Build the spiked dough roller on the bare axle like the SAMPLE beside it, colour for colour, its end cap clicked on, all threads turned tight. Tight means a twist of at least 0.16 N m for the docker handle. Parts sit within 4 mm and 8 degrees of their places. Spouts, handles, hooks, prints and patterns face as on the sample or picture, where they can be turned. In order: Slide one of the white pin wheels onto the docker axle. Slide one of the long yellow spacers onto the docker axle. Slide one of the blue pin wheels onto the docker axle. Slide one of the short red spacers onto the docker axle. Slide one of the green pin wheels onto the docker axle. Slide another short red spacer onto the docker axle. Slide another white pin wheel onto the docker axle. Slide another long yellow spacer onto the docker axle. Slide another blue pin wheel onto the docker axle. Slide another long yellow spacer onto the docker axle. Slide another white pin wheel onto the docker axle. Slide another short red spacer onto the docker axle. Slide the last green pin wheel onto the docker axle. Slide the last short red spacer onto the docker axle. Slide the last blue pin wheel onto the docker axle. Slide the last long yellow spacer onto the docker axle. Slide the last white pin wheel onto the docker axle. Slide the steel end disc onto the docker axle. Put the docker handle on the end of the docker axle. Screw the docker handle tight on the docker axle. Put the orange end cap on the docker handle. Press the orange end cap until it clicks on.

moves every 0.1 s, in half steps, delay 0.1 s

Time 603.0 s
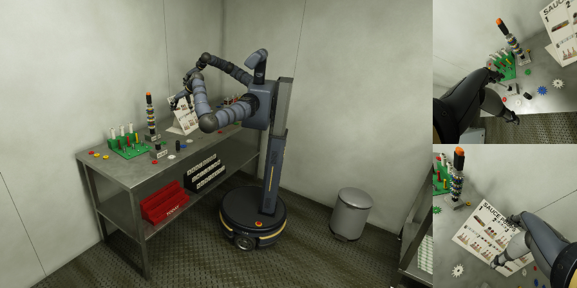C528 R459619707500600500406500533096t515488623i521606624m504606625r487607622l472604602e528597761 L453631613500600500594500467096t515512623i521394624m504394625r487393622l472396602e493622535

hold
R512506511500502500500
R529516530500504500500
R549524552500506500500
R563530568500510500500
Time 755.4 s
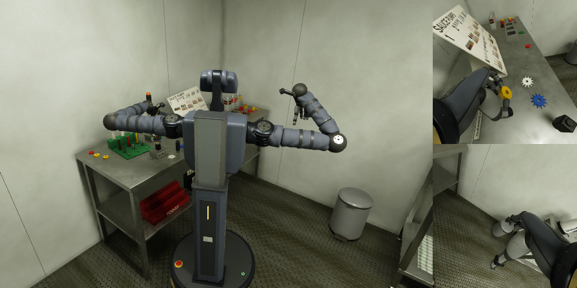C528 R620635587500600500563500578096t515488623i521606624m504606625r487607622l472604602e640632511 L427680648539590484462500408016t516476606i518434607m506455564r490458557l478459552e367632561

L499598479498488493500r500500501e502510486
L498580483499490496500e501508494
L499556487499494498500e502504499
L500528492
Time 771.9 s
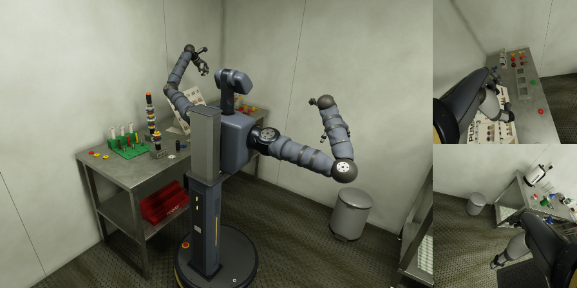C528 R645635529500600500593500537096t515488623i521606624m504606625r487607622l472604602e624632453 L486602714530595489467500406030t516484607i516422607m506456574r490460566l478461560e433612648

B555500502
B560500502
B563500501
B566500501
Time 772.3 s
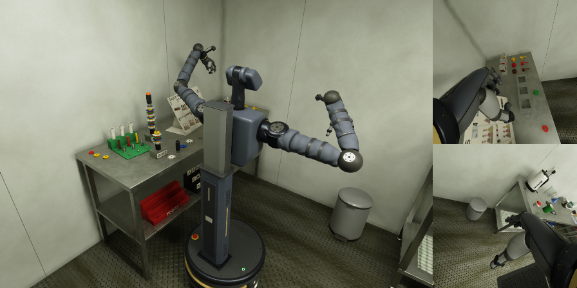C528 R659635549500600500593500537096t515488623i521606624m504606625r487607622l472604602e640632473 L500602733531595489468500405030t516484607i516422607m506456574r490460566l478461560e447612666

B568500502
B569500502
B568500502
B566500501
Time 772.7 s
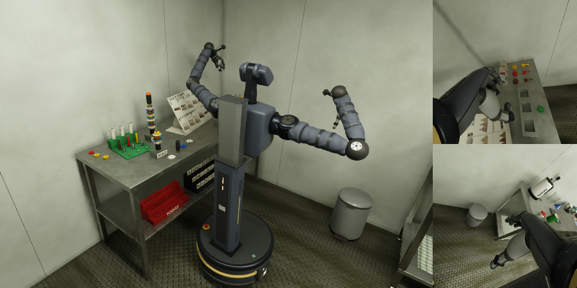C528 R678635573500600500593500538096t515488623i521606624m504606625r487607622l472604602e658632497 L518602757530595489468500405030t516484607i516422607m506456574r490460566l478461560e465612690

B564500501
B561500501
B556500502
B550500502
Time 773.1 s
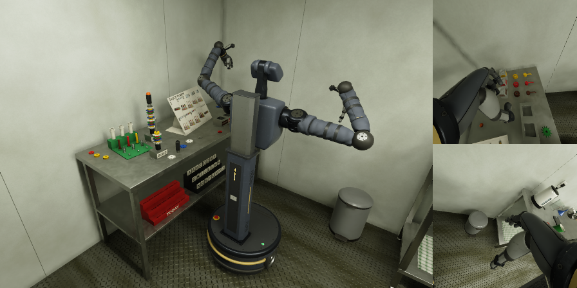C528 R696635597500600500592500538096t515488623i521606624m504606625r487607622l472604602e676632520 L535602780530595489468499405030t516484607i516422607m506456574r490460566l478461560e482612712

B544500501
B537500501
B530500501
B522500500
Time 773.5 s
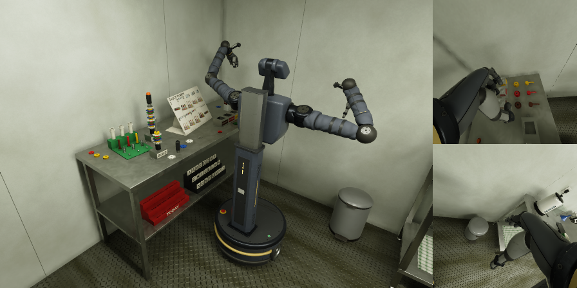C528 R708635613500600500592500538096t515488623i521606624m504606625r487607622l472604602e689632537 L546603796530595489469499405030t516484607i516422607m506456574r490460566l478461560e494612728

B514500500
hold
hold
hold
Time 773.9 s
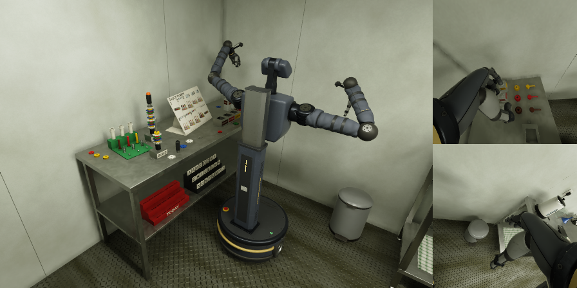C528 R712635619500600499592500539096t515488623i521606624m504606625r487607622l472604602e693632542 L550603801530595489469499405030t516484607i516422607m506456574r490460566l478461560e498612733

hold
hold
hold
hold
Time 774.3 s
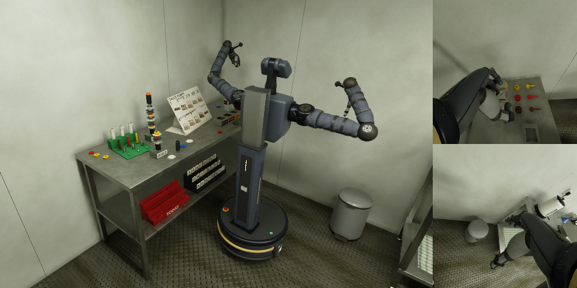C528 R712635618500600500592500539096t515488623i521606624m504606625r487607622l472604602e693632542 L550602801531595490469500405030t516484607i516422607m506456574r490460566l478461560e498612733

hold
L487518511500496500500
L472540528500492500500
L457558541500488500500
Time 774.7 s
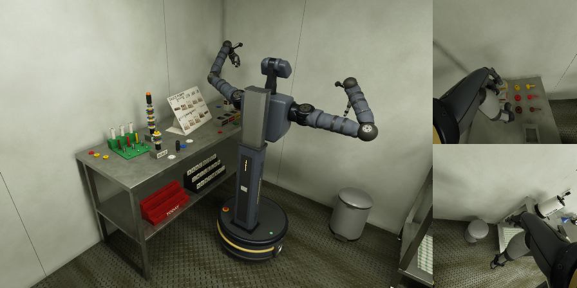C528 R712635618500600500592500539096t515488623i521606624m504606625r487607622l472604602e693632542 L549604801531595490470500405030t516484607i516422607m506456574r490460566l478461560e497612733

L447568546500484500500
L444570550500480500500
L444570550500478500500
L444570550502476500500
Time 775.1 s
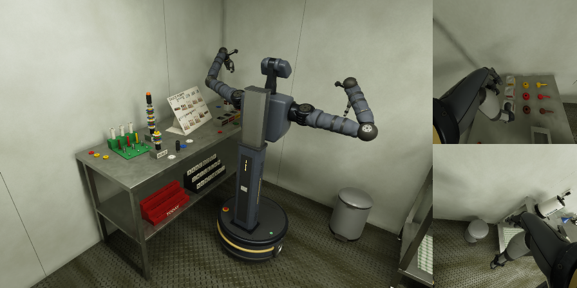C528 R712635618500600500592500539096t515488623i521606624m504606625r487607622l472604602e693632542 L538618812532595493481499402030t516484607i516422607m506456574r490460566l478461560e493618731

L444570552502474500500
L444570550500474500500
L444570550500472500500
L446572548502472500500
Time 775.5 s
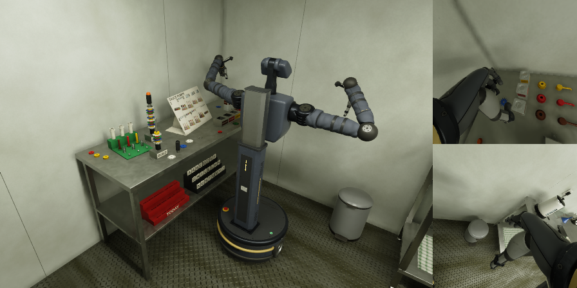C528 R712635618500600500592500539096t515488623i521606624m504606625r487607622l472604602e693632542 L526634823532595499500499400030t516484607i516422607m506456574r490460566l478461560e490623730

L449574545502472500500
L454578542502472500500
L459584541500472500500e507508504
L466590535500472500500
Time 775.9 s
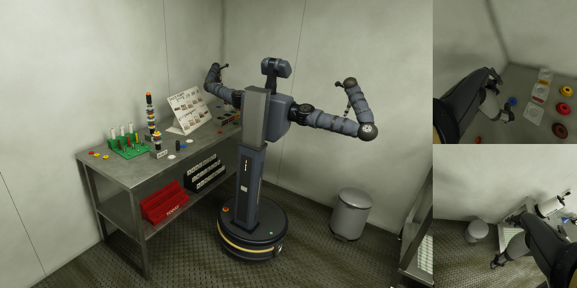C528 R712635618500600500592500539096t515488623i521606624m504606625r487607622l472604602e693632542 L514650834532595507522500402030t516484607i516422607m506456574r490460566l478461560e491626730

L474592530502474500500
L484598523502476500500
L493600519500478500500
L501600513500480500500
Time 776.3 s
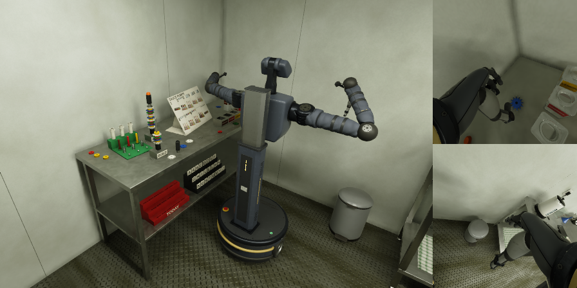C528 R712635618500600500592500539096t515488623i521606624m504606625r487607622l472604602e693632542 L508671841530595513540500409030t516484607i516422607m506456574r490460566l478461560e493629732

L507596506502482500500
L510574502502488500500
L508548500500494500500e511506507
L504526499500496500500
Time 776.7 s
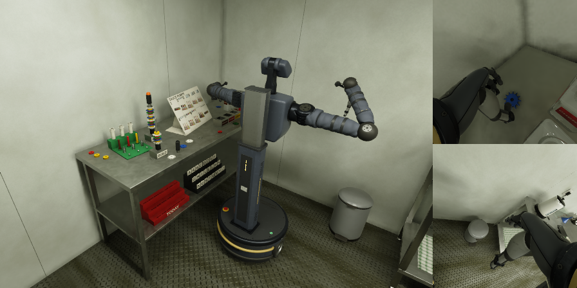C528 R712635618500600500592500539096t515488623i521606624m504606625r487607622l472604602e693632542 L509692843528594517552500414030t516484607i516422607m506456574r490460566l478461560e496635734

L502512500
L502506499
hold
hold
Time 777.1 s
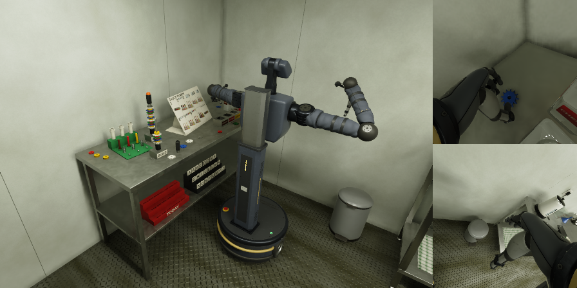C528 R712635618500600500592500539096t515488623i521606624m504606625r487607622l472604602e693632542 L510696843528594518553500415030t516484607i516422607m506456574r490460566l478461560e497635735

hold
hold
L494516499
L491532496
L491542496
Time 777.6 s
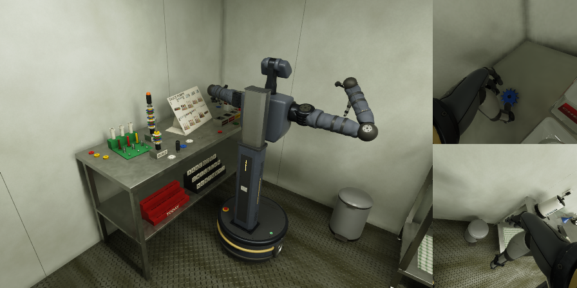C528 R712635618500600500592500539096t515488623i521606624m504606625r487607622l472604602e693632542 L509698842528594518553500415030t516484607i516422607m506456574r490460566l478461560e497635735

L492542498
L496532499
L499520498
L500510498
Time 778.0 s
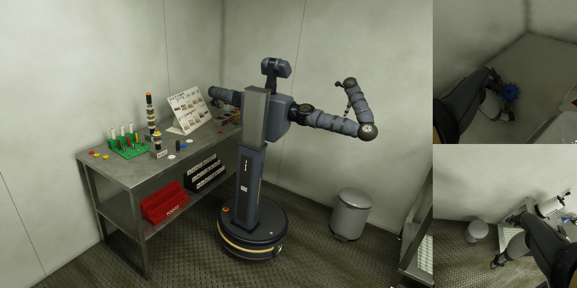C528 R712635618500600500592500539096t515488623i521606624m504606625r487607622l472604602e693632542 L508706842528594518553500415030t516484607i516422607m506456574r490460566l478461560e499638735

hold
L502502500498500501500
hold
hold
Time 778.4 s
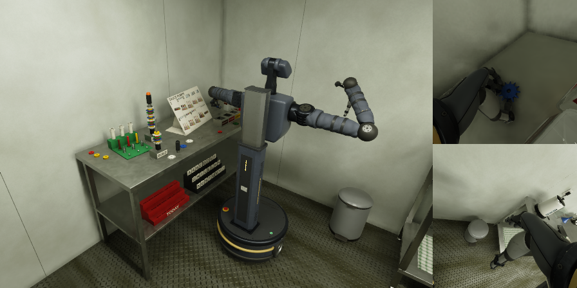C528 R712635618500600500592500539096t515488623i521606624m504606625r487607622l472604602e693632542 L508707842527595517553500415030t516484607i516422607m506456574r490460566l478461560e499639736

hold
Lt501492499i500505500
L501500502t501491499
Lt500494499i500502500
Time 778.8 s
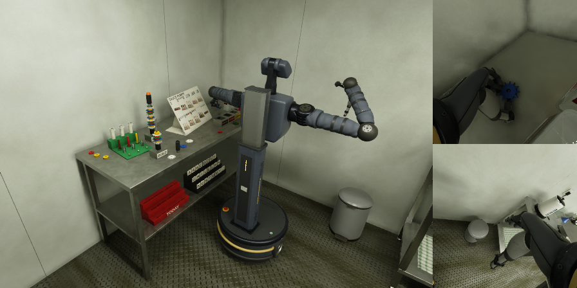C528 R712635618500600500592500539096t515488623i521606624m504606625r487607622l472604602e693632542 L508707842527595517553500415026t516481607i516424607m506456574r490460566l478461560e499639736

Lt500499499i501503499r500500499l501500499
Lm500500499r500500498l501499498
Lt500499499i501504499m500500498
L500500500t500497500
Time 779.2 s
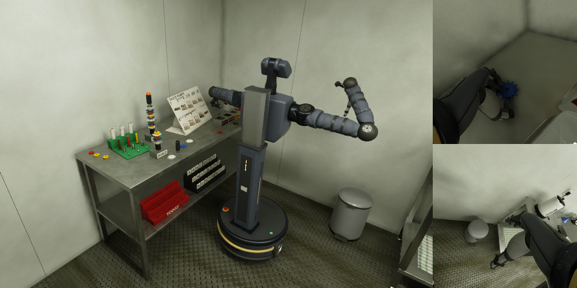C528 R712635618500600500592500539096t515488623i521606624m504606625r487607622l472604602e693632542 L509707842527595517553500415024t517480606i517425607m506456573r490460565l479461559e500639736

hold
hold
hold
Lt500496499i500504499m500500499r500499499l500500499
Lr500499498
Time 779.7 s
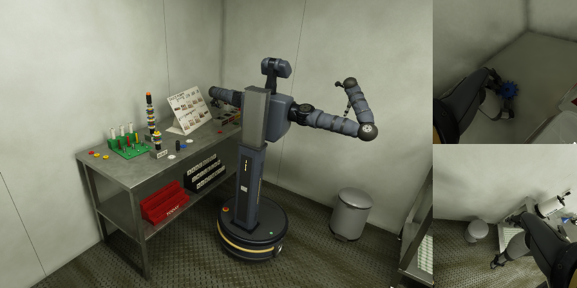C528 R712635618500600500592500539096t515488623i521606624m504606625r487607622l472604602e693632542 L509707842527595517553500415024t517480607i517426607m506456572r490460564l479460558e500639736

Lm500500498l500500498
Li500504500
L500498500
L500476500
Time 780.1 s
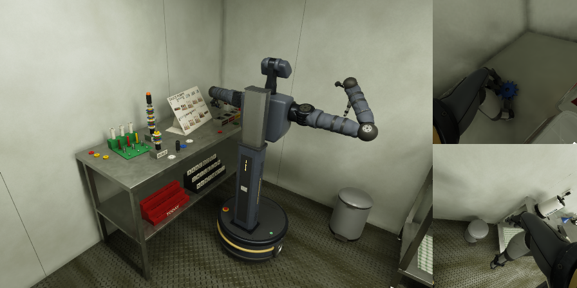C528 R712635618500600500592500539096t515488623i521606624m504606625r487607622l472604602e693632542 L509707842527595517553500415024t517480606i516426607m506456570r490459562l479460556e500639736

L497450503500498500500
L491424510
L485406517
L476398521500498500500
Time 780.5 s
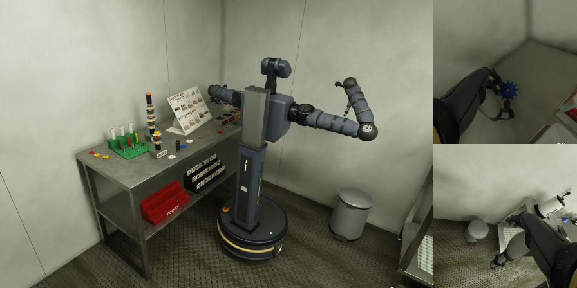C528 R712635618500600500592500539096t515488623i521606624m504606625r487607622l472604602e693632542 L507694844527595517554500416024t517480606i516426608m507456570r490459562l479460556e498636735

L472398520
L470398511500498500500e515466508
L470398503500496500500e509460504
L472396495
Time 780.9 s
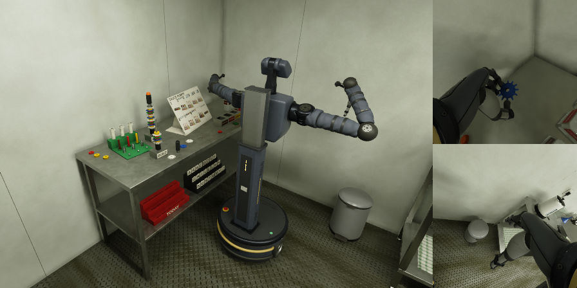C528 R712635618500600500592500539096t515488623i521606624m504606625r487607622l472604602e693632542 L501671847527595517555499417024t517480606i516426608m507456570r490459562l479460556e501630737

L474398487500496500500i501505498
L479398478
L481400470500496500500
L485400463
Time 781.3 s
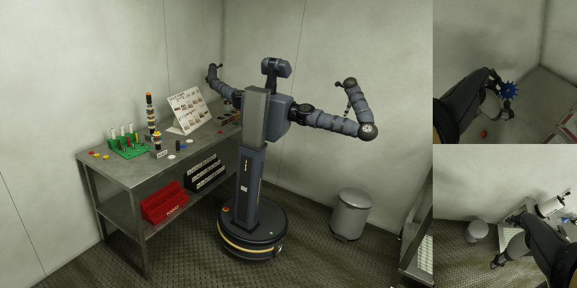C528 R712635618500600500592500539096t515488623i521606624m504606625r487607622l472604602e693632542 L496648843527595518558499418024t517480606i517426607m507456570r490459562l479460556e500622736

L490402458500496500500
L496406451l500500501
L500410444500498500500m500500501
L505414439500498500500r500500501e475484477
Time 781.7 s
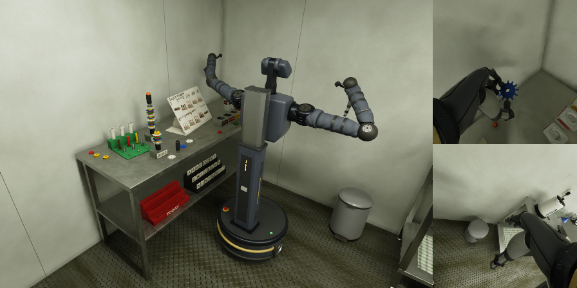C528 R712635618500600500592500539096t515488623i521606624m504606625r487607622l472604602e693632542 L493627833526595519560500420024t517480606i517426607m507456570r490459562l479460556e495617732

L511418433500498502500
L517424426500498502500
L521432427500498500500
L520448437
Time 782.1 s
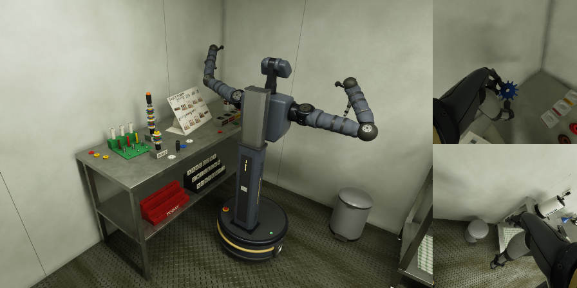C528 R712635618500600500592500539096t515488623i521606624m504606625r487607622l472604602e693632542 L496609818525595521562501421024t517480607i517426607m506456571r490459563l479460557e490615727

L518464453498500500500
L512484476
hold
L502502500
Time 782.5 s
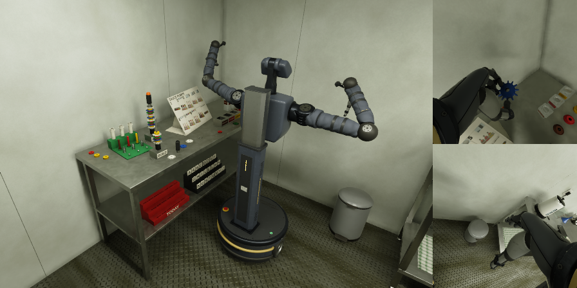C528 R712635618500600500592500539096t515488623i521606624m504606625r487607622l472604602e693632542 L499602809525595521562501422024t517480607i517426607m506456571r490459563l479460557e488615726

Lm500500499r500500499l500500499
L500500500
B497500500
B493500500
B487500500
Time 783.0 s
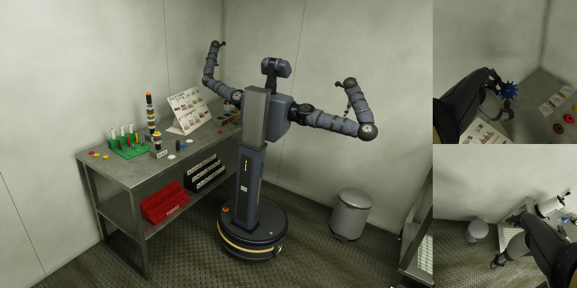C528 R712635618500600500592500539096t515488623i521606624m504606625r487607622l472604602e693632541 L499602809525595520562500421024t517480607i517426607m507456570r490459562l478460556e488615725

B482500500
B477500500
B472500499
B467500499
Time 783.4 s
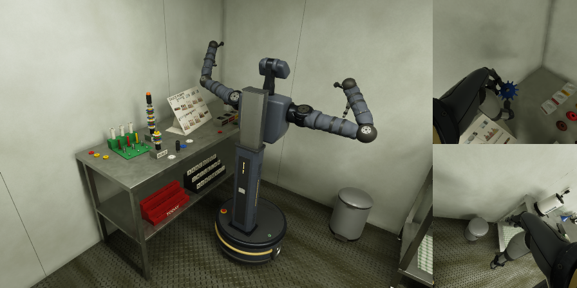C528 R707635612500600500592500539096t515488623i521606624m504606625r487607622l472604602e688632535 L494602803525595520562500421024t517480607i517426607m507456570r491459562l478460556e483615719

B463500499
B459500500
B454500500
B450500500
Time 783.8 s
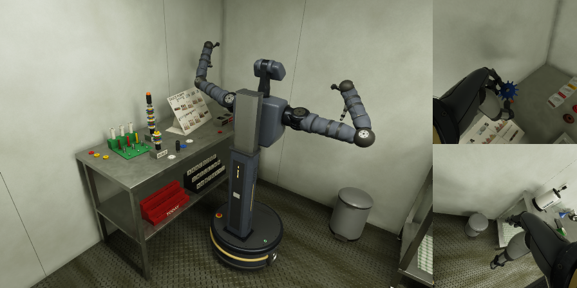C528 R697635599500600500592500538096t515488623i521606624m504606625r487607622l472604602e678632522 L485602791525595520562500421024t517480607i517426607m507456570r491459562l478460556e473615707

B447500499
B444500499
B440500499
B437500499
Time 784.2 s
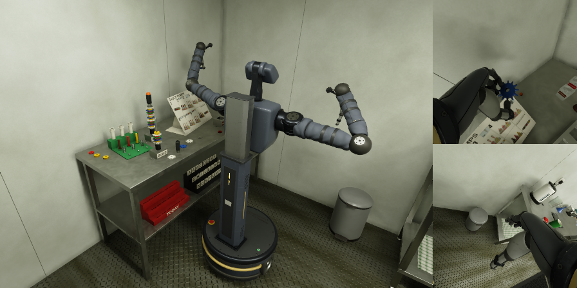C528 R683635580500600500592500538096t515488623i521606624m504606625r487607622l472604602e664632503 L470602772525595520562500421024t517480607i517426607m507456570r491459562l478460556e459615688

B435500499
B433500499
B431500499
B429500499
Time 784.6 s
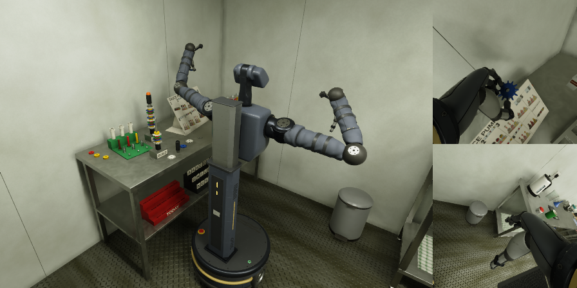C528 R665635557500600500592500538096t515488623i521606624m504606625r487607622l472604602e646632480 L453602749525595520561500421024t517480607i517426607m507456570r491459562l478460556e442615665

B428500499
B427500499
B427500500
B428500500
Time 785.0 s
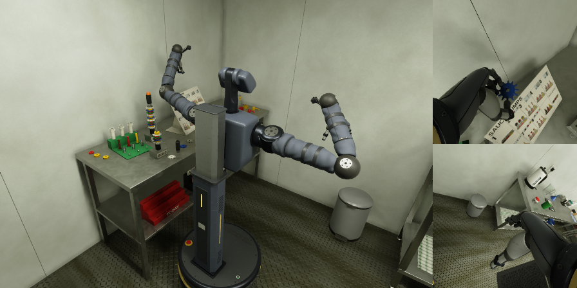C528 R646635531500600500593500538096t515488623i521606624m504606625r487607622l472604602e626632455 L434602724525595520561500421024t517480607i517426607m507456570r491459562l478460556e422615640

B428500499
B428500499
B430500499
B432500499
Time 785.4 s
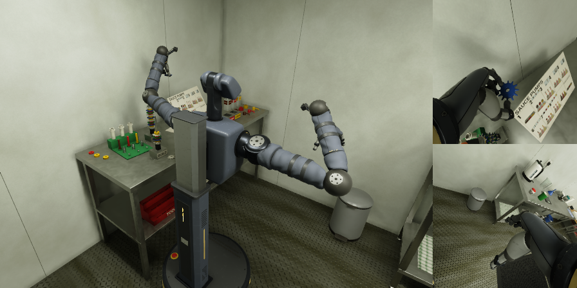C528 R626635505500600500593500538096t515488623i521606624m504606625r487607622l472604602e606632429 L415602699525595520561500421024t517480607i517426607m507456570r491459562l478460556e403615615

B433500499
B435500499
B438500499
B441500499
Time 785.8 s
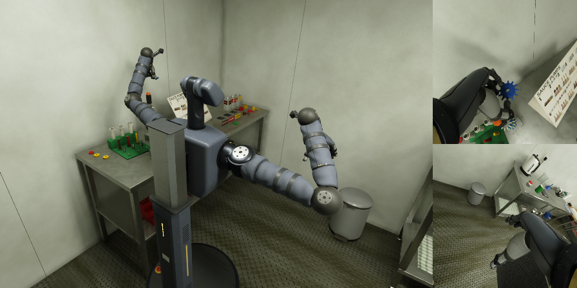C528 R607635481500600500593500537096t515488623i521606624m504606625r487607622l472604602e587632405 L396602675526595520561500421024t517480607i517426607m507456570r491459562l478460556e385615592

Lt501496500 B444500500
B448500500
B452500499
B455500499
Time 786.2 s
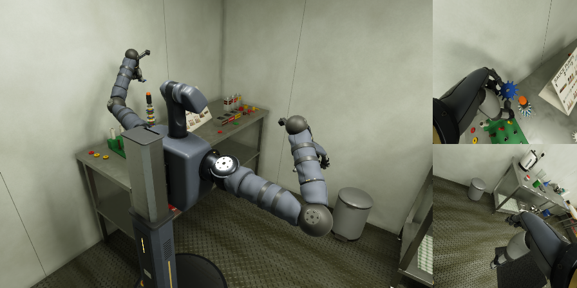C528 R592635461500600500593500537096t515488623i521606624m504606625r487607622l472604602e572632385 L381602655526595520561500421024t517480607i517427607m507456570r491459562l478460556e369615572

B459500500
B464500500
B469500500
B474500499
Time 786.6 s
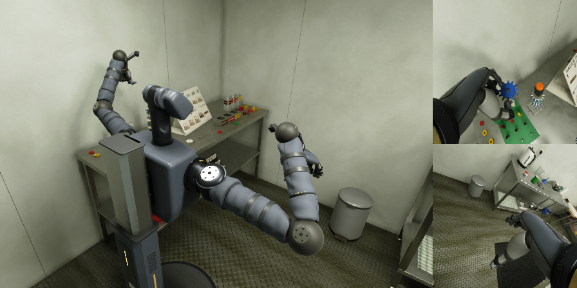C528 R580635446500600500593500537096t515488623i521606624m504606625r487607622l472604602e560632370 L370602641526595520561500420024t517480607i517427607m507456570r491459562l478460556e358615557

B479500499
B483500500
B488500500
B494500500
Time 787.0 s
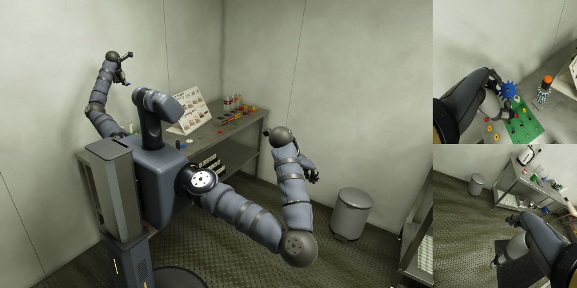C528 R574635438500600500593500537096t515488623i521606624m504606625r487607622l472604602e554632362 L364602633526595520560500420024t517480607i517427607m507456570r491459562l478460556e352615550

hold
hold
hold
hold
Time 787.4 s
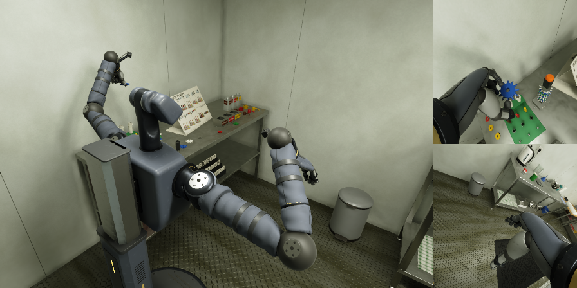C528 R573635437500600500593500537096t515488623i521606624m504606625r487607622l472604602e553632361 L364602632526595520560500420024t517480607i517427607m507456570r491459562l478460556e351615549

hold
hold
hold
L517518492500510500500
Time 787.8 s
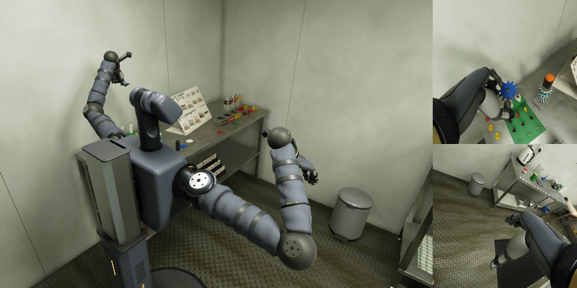C528 R573635437500600500593500537096t515488623i521606624m504606625r487607622l472604602e553632361 L363602632526595520560500420024t517480607i517427607m507456570r491459562l478460556e351615549

L534536480500522500500
L549552469500530500500t500495498i500504499
L561562464500538500500
L566564459499540498500
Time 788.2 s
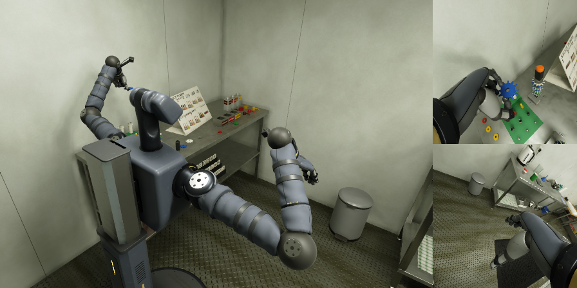C528 R573635437500600500593500537096t515488623i521606624m504606625r487607622l472604602e553632361 L370610628528595516549501413024t517480607i517427607m507456570r491459562l478460556e347621546

L567562457499540498500
L565560455500542500500
L566560453500542500500t500496499m500500501l501500501
L566560451499540498500r499500501
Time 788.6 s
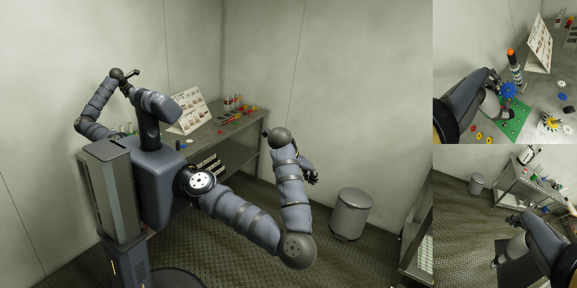C528 R573635437500600500593500537096t515488623i521606624m504606625r487607622l472604602e553632361 L385624618531595507520501402023t517480607i516426607m507456570r491459562l478460556e340630539

L562556450499538498500
L545544460500530498500e488522481
L530530472500522500500e496520491
L516516486498514500500e497510495
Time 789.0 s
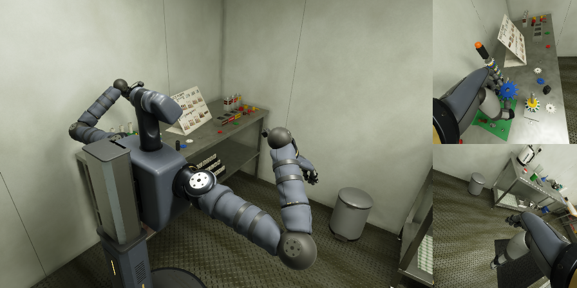C528 R573635437500600500593500537096t515488623i521606624m504606625r487607622l472604602e553632361 L398636608532595498493500400024t517480607i516426607m506456571r490459563l479460557e336635534

L508508494
L503506497r500500499
Lm500500499l500500499
hold
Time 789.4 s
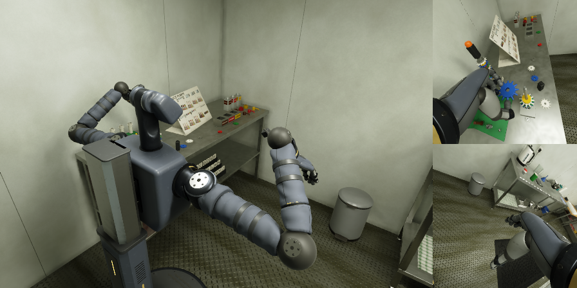C528 R573635437500600500593500537096t515488623i521606624m504606625r487607622l472604602e553632361 L400638605532595495487500401024t517480607i516426607m506456571r490459563l479460557e336637533

hold
hold
L519500497500508500500
L541498492500514500500
L548500490502516500500
